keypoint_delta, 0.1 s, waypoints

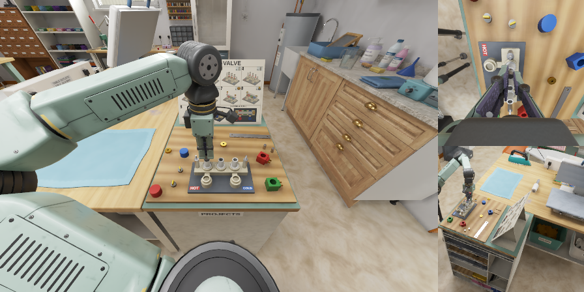R -39 322 319, 0 100 0, 0 0 100, 9. Base. Head 0 43. Camera 435, 0 68 73, 100 0 0

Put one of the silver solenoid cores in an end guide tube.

R499503500502501505502501496 B500500500 E500500
